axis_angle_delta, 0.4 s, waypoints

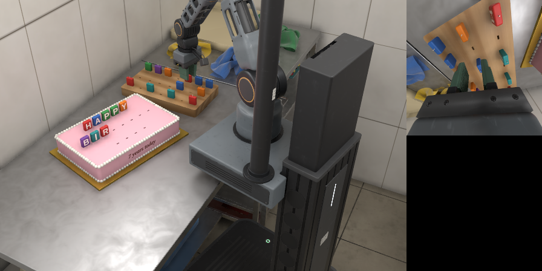R 464 -121 111, 0 1 -100, 4 100 1, 28. Base. Camera -643 1088 1082, 52 -60 -61, -76 -65 0

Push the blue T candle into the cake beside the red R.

position: 0.1 -6.3 -2.3; rotation: -0.04 -0.01 1.00 13.7
base: 0.0 0.0 0.0
